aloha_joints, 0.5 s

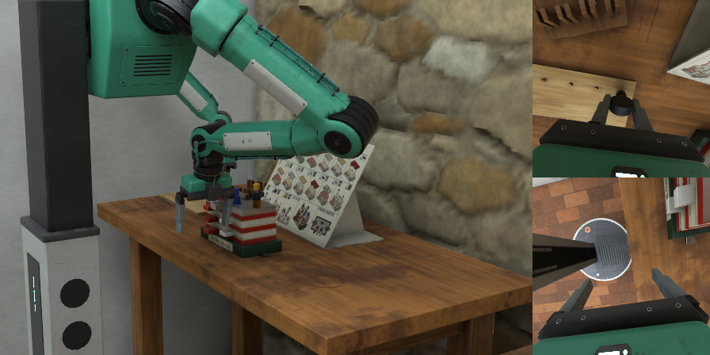R joints 48 32 -116 130 -153 72 22, 199 -65 946, -1 18 -98, 100 0 -1, 110. L joints 70 55 -119 79 84 -43 31, 532 455 884, 1 0 -100, 1 -100 0, 38. Torso joints 898. Base. Camera -639 -1700 1457, 51 83 -21, 85 -53 0
[1.216, 0.953, -2.071, 1.384, 1.465, -0.751, 0.546, 0.35, 0.831, 0.560, -2.031, 2.270, -2.673, 1.264, 0.384, 1.00, 0.898, 0.000, 0.000, 0.000]

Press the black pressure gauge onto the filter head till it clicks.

[1.364, 1.015, -2.086, 1.689, 1.328, -0.897, 0.802, 0.26, 0.830, 0.561, -2.032, 2.267, -2.673, 1.261, 0.383, 1.00, 0.899, 0.000, 0.000, 0.000]
